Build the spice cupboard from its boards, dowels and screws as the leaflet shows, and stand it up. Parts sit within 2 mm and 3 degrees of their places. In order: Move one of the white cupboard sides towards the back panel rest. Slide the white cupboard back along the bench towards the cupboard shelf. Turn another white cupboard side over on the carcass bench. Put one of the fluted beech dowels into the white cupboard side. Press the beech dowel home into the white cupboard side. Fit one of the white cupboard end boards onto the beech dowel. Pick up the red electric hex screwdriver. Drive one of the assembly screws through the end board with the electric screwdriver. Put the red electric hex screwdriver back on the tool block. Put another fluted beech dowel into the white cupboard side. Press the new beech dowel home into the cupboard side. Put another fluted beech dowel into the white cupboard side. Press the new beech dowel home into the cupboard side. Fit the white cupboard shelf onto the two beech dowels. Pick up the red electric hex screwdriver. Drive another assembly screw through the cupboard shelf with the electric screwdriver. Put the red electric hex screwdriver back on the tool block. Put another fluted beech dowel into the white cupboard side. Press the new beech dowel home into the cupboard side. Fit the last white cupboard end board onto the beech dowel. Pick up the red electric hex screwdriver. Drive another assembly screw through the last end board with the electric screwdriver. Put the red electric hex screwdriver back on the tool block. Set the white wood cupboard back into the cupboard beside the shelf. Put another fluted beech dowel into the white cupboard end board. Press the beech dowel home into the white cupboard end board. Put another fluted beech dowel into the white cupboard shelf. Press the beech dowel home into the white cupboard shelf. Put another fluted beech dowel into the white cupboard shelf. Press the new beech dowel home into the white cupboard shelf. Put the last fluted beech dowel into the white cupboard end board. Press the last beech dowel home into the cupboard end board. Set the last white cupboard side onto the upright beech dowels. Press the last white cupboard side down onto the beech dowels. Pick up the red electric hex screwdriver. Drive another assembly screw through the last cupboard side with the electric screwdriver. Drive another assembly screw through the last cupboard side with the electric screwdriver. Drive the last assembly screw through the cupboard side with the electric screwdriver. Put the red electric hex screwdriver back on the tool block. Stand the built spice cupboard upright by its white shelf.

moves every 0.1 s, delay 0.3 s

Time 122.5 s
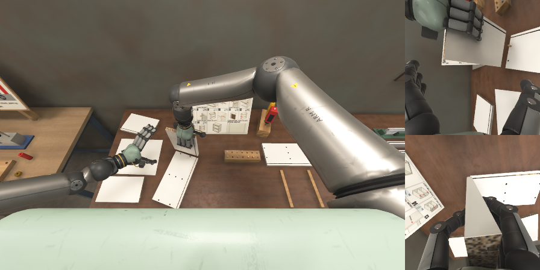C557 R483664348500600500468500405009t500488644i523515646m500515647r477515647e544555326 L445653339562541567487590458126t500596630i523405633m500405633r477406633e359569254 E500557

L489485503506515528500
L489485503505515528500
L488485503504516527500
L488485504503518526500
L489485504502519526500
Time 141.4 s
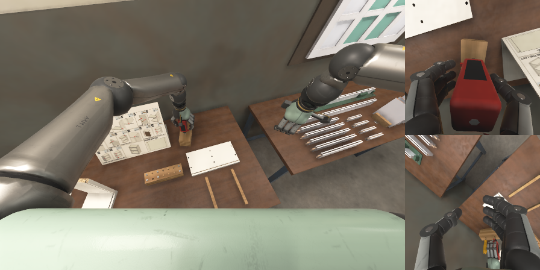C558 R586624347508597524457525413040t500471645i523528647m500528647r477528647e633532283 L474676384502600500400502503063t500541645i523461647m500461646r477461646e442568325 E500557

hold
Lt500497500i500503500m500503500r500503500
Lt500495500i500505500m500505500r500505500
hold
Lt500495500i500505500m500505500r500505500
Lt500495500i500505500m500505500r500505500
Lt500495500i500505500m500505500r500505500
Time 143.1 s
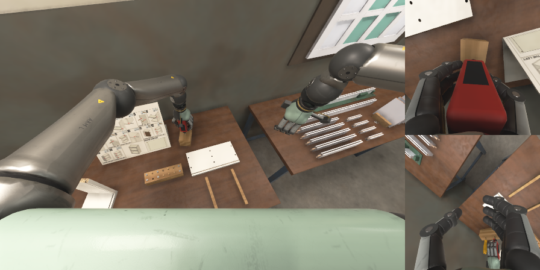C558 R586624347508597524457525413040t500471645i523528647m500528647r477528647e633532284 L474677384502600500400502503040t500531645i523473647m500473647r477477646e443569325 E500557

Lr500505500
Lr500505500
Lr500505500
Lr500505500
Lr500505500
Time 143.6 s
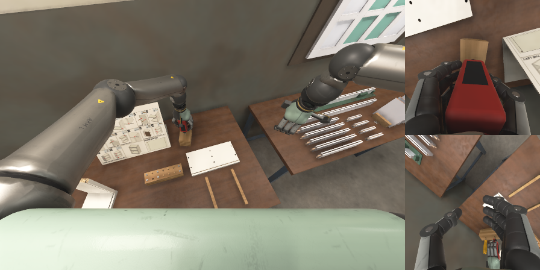C558 R586624347508597524457525413040t500471645i523528647m500528647r477528647e633532284 L474677384502600500400502503041t500530645i523472647m500472647r477484647e443569325 E500557

Lr500505500
Lr500505500
Lr500505500
Lt500491498i500505499m500505499r500503499
Lt500474490i500514496m500514496r500510494
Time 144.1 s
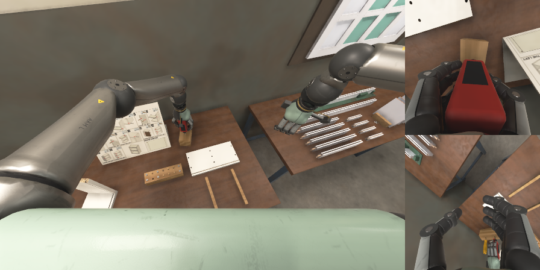C558 R586624347508597524457525413040t500471645i523528647m500528647r477528647e633532284 L474677384502600500400502503041t500530645i523472647m500472647r477491647e443569325 E500557

Lt500461481i500522493m500522493r500517490
Lt500460479i500524492m500525492r500517490
Li500526491m500527491
Lr500505498
Lr500501501
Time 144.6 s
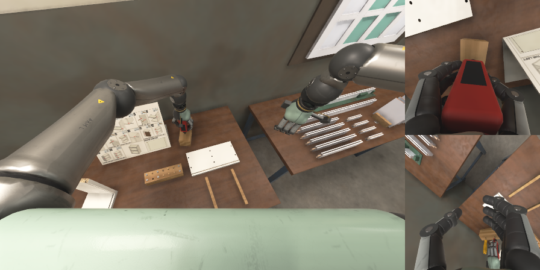C558 R586624347508597524457525413040t500471645i523528647m500528647r477528647e633532283 L474678384502600500400502503036t500526644i523473647m500472647r477502642e443569325 E500557

Lm500528490
hold
hold
hold
L499498497
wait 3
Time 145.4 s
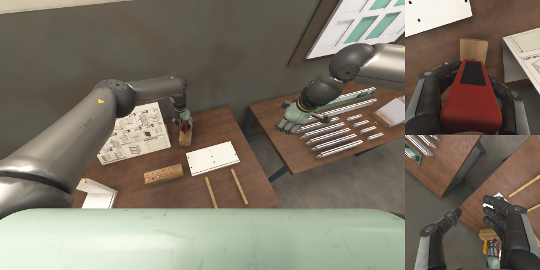C558 R587624347508597524457525413040t500471645i523528647m500528647r477528647e634532283 L474678384501600500400501503035t500525644i523473647m500472647r477512638e443569325 E500557

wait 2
L499488498
L499478498
L499473498
L499471498
L499470498
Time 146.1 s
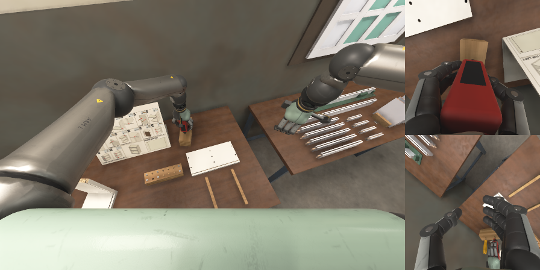C558 R587624347508597524457525413040t500471645i523528647m500528647r477528647e634532283 L474676384501600501400501503035t500525644i523473647m500472647r477512638e442568325 E500557

L498470497e494482503
L493470490500501500500e483478501
L487471480500503500500e470477498
L476483464499506500500e456484493
L468496452499509500500e448492488
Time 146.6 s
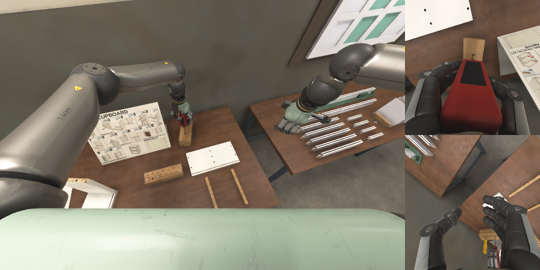C558 R587624347508597524457525413040t500471645i523528647m500528647r477528647e634532283 L474661384501600501400501503035t500525644i523473647m500472647r477512638e435558326 E500557

Re499500502 L465503446499510500500e447497483
L466503446499509499500e450497481
L467503447499509500500e456497479
L466504446499510500500e457498476
L466503446499510500500
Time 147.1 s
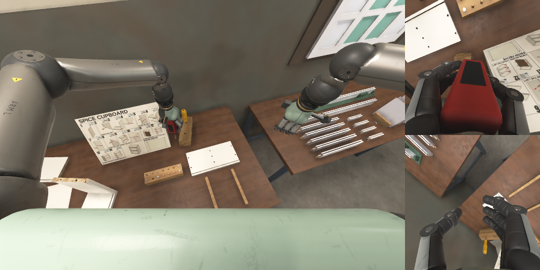C558 R587623347508597524457525413040t500471645i523528647m500528647r477528647e634532283 L461655364501600501401501516035t500525644i523473647m500472647r477512638e410550321 E500557

L466503446499510500500
L466503446499510500500
L467503448499509500500
L470503453499508500500e471500467
L475502459499507500500
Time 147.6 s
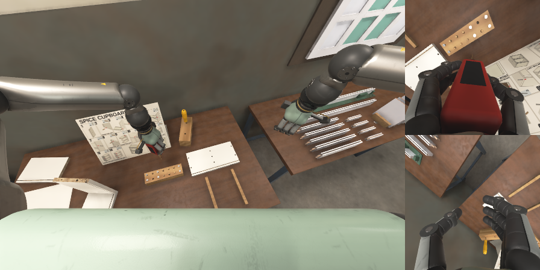C558 R587624347508597524457525413040t500471645i523528647m500528647r477528647e634533284 L443658336501600500406501533035t500525644i523473647m500472647r477512638e385550306 E500557

L482500470499506500500
L489500480499504500500
L495500490
hold
Lt500463481i500527490r500500499
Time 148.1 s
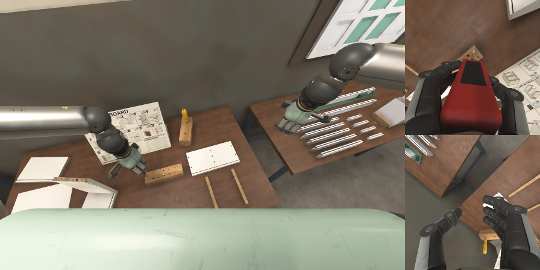C557 R587623348508597524457525413040t500471645i523528647m500528647r477528647e634532284 L429659313501600499412501547035t500525644i523473647m500472647r477512638e370550288 E500557

hold
hold
hold
L500499499
hold
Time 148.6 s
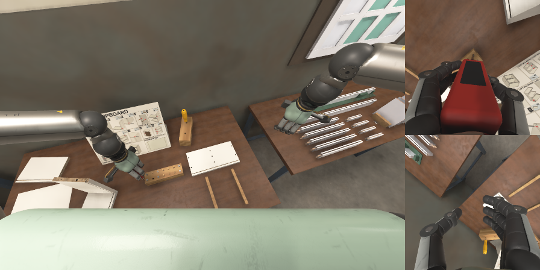C558 R587623347508597524457525413040t500471645i523528647m500528647r477528647e634532284 L427660311501600499412501548035t500525644i523473647m500472647r477512637e368551286 E500557

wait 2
L501501502
L501503504
L502504505
L502504505
L501504502
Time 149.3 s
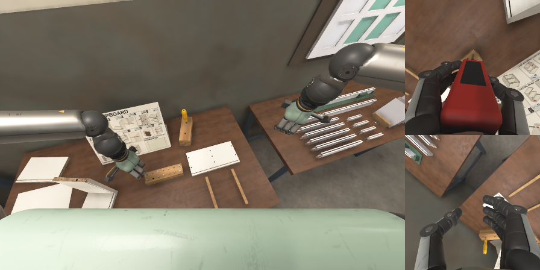C557 R587623348508597524457525413040t500471645i523528647m500528647r477528647e634532284 L428661312501600499412501548035t500525644i523473647m500472647r477512637e368551286 E500557

L500504499
L500504498
L500503499
L500503499
L500504499
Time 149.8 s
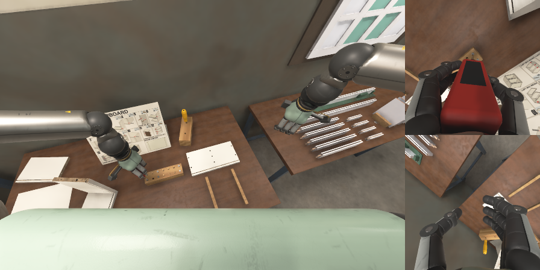C558 R587623347508597524457525413040t500471645i523528647m500528647r477528647e634532284 L428664313501600499412502548035t500525644i523473647m500472647r477512637e370552288 E500557

L500504499e501507500
L499505499e500510498
hold
hold
L499496499501500500500
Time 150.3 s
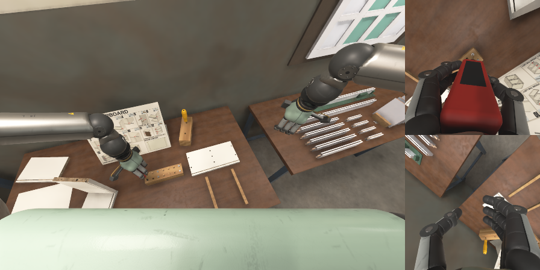C557 R587624348508597524457525413040t500471645i523528647m500528647r477528647e634532284 L428666314501600499412501548035t500525644i523473646m500472647r477512637e370555289 E500557

L500490498
L500485499
L500483499
L501483498
L501482499
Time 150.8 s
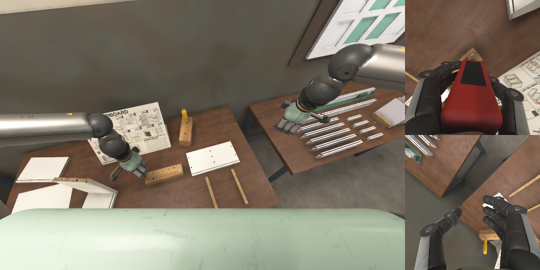C558 R587624347508597524457525413040t500471645i523528647m500528647r477528647e634532284 L428665313501600499412501548035t500525644i523473646m500472647r477512637e370555287 E500557

L500481500
L500481499m500529489
L500481499
L500484499
L500490499
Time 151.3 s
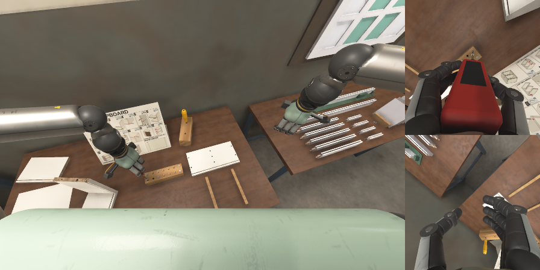C557 R587624347508597524457525413040t500471645i523528647m500528647r477528647e634532284 L428656313501600500412501548035t500525644i523473646m500472647r477512637e368552285 E500557

hold
hold
Lt500464482
L501498500
L506495507
L512491516e512491519
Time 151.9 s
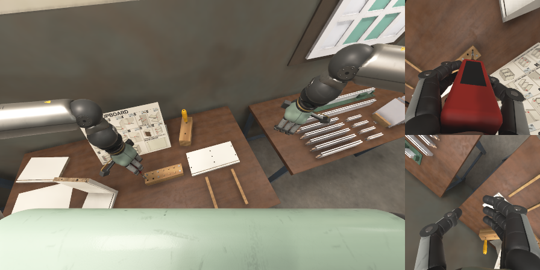C557 R587624347508597524457525413040t500471645i523528647m500528647r477528647e634532284 L428651313501600500412501548035t500525644i523473646m500472647r477512637e367550284 E500557

L519486528
L525482537
L530479543
L531479544e534486535
L528480541e535478531
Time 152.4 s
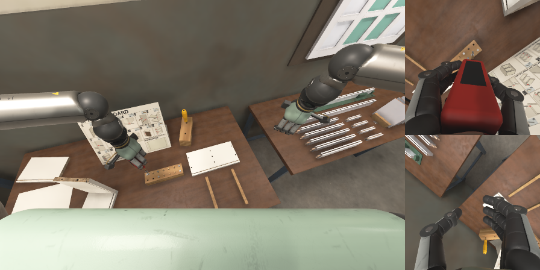C557 R587624348508597525457526413040t500471645i523528647m500528647r477528647e634532284 L433648321501600500412501548035t500525644i523473646m500472647r477512637e372547291 E500557

L524482535e533480525
L516486524e525488517
L510491515
L504495506
hold
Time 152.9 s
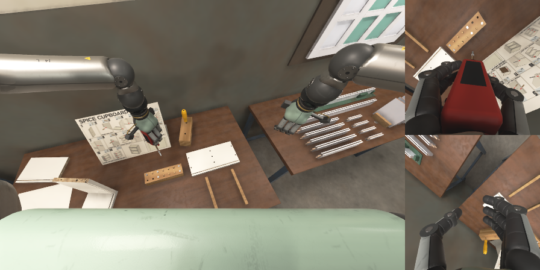C558 R587624347508597524457525413040t500471645i523528647m500528647r477528647e634532283 L448637343501600499412501548035t500525644i523473646m500472647r477512637e389538308 E500557

L499498499
hold
hold
B499504500
B497511500
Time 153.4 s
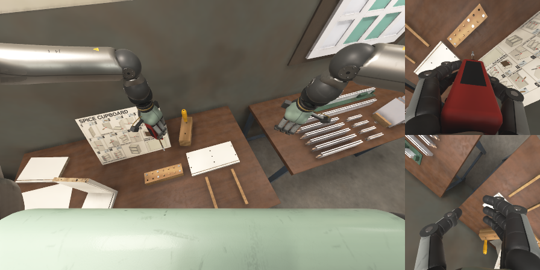C558 R587623347508597524457525413040t500471645i523528647m500528647r477528647e634532284 L451635347501600499412501548035t500525644i523473646m500472647r477512637e393536310 E500557

L498499498 B494519500
B491527500
B489534500
B487542499
B486547499
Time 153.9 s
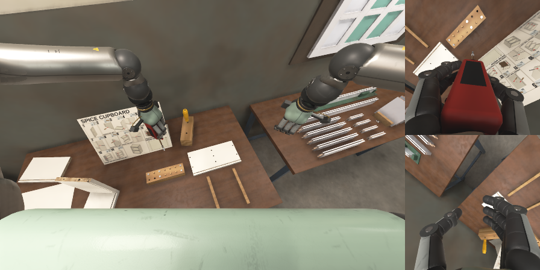C558 R586624347507597524457525413040t500471645i523528647m500528647r477528647e632532283 L450635347500600499412501548035t500525644i523473646m500472647r477512637e390536309 E500557

B484552499
B482557499
B482561499
B481564499
B479566499
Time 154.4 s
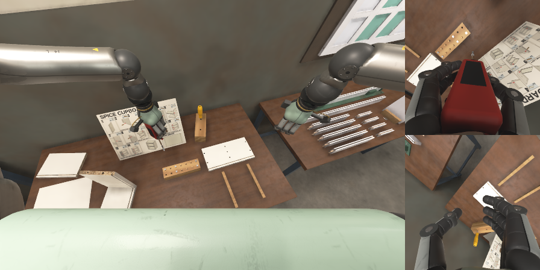C558 R586624347508597524457525413040t500471645i523528647m500528647r477528647e633532284 L450635347501600499412501548035t500525644i523473646m500472647r477512637e392536310 E500557

B479567499
B480567500
B480567499
B480564499
B481560499
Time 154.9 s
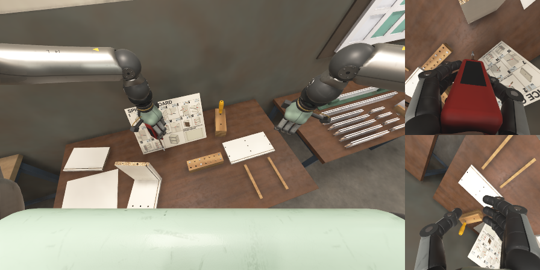C558 R587623347508597524457525413040t500471645i523528647m500528647r477528647e634532284 L451635347501600499412501548035t500525644i523473646m500472647r477512637e392536310 E500557

B482558500
B484554499
B486547499
B487541500
B489535500
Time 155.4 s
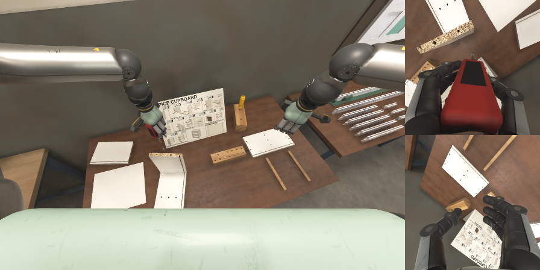C558 R587623347508597524457525413040t500471645i523528647m500528647r477528647e634532284 L451635347501600499412501548035t500525644i523473646m500472647r477512637e393536310 E500557

B491528499
B494519499
B496512500
hold
hold
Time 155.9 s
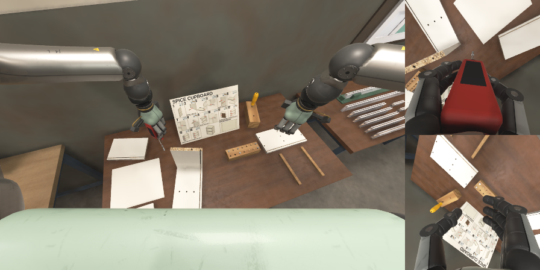C557 R587623347508597524457526413040t500471645i523528647m500528647r477528647e635532284 L451635347501600499412501548035t500525644i523473646m500472647r477512637e394536311 E500557

B500500500
R501502498 L501500499
R498507498e499509502 L498507498e501509501
R497515498e499517502 L497515497t500465483m500530488e501517501
R499522499e498521503 L498522498e501522501
